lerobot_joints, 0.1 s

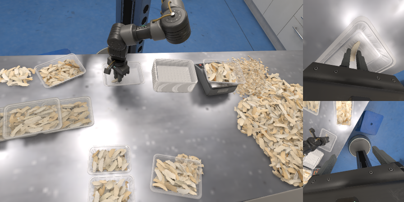R joints 151 -8 -119 94 -42 58 -158, 412 52 418, 0 0 -100, 0 -100 0, 110. L joints 91 46 -118 114 -65 -10 145, 438 326 16, 0 0 -100, -17 -99 0, 18. Torso joints 690. Camera 978 745 892, -51 -20 -84, -56 81 16
{"right_j1.pos": 151.5, "right_j2.pos": -8.3, "right_j3.pos": -118.5, "right_j4.pos": 93.9, "right_j5.pos": -42.1, "right_j6.pos": 57.7, "right_j7.pos": -157.8, "right_grip.pos": 100, "left_j1.pos": 90.8, "left_j2.pos": 46.4, "left_j3.pos": -117.9, "left_j4.pos": 114.0, "left_j5.pos": -64.7, "left_j6.pos": -10.3, "left_j7.pos": 145.3, "left_grip.pos": 16, "t1.pos": 690.1}

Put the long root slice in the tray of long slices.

{"right_j1.pos": 151.5, "right_j2.pos": -8.3, "right_j3.pos": -118.6, "right_j4.pos": 93.9, "right_j5.pos": -42.1, "right_j6.pos": 57.7, "right_j7.pos": -157.9, "right_grip.pos": 100, "left_j1.pos": 90.8, "left_j2.pos": 46.4, "left_j3.pos": -117.9, "left_j4.pos": 114.0, "left_j5.pos": -64.7, "left_j6.pos": -10.3, "left_j7.pos": 145.3, "left_grip.pos": 15, "t1.pos": 690.1}
